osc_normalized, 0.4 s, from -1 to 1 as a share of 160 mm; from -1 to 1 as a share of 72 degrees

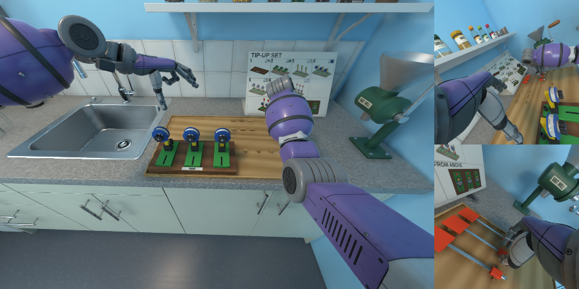R 633 -284 40, 0 0 -100, 1 -100 0, 21, tips 15 29 124, 23 65 125, 6 65 125, -10 40 66. L 582 133 228, 15 -33 -93, -61 71 -35, 96, tips 15 12 123, 24 -105 124, 6 -106 126, -10 -40 66. Base. Head 2 44. Camera 162 3 425, 72 3 -69, 4 -100 0

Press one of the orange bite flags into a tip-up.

[0.000, -0.001, -0.058, 0.000, 0.000, 0.000, 0.86, 0.001, 0.033, 0.000, 0.000, -0.044, 0.000, 0.000, -0.040, 0.000, 0.000, 0.000, 0.000, 0.000, 0.000, 0.000, 0.000, 0.000, 0.000, -1.00, 0.000, 0.000, 0.000, 0.000, 0.000, 0.000, 0.000, 0.000, 0.000, 0.000, 0.000, 0.000, 0.000, 0.000, 0.000, 0.000, 0.000]
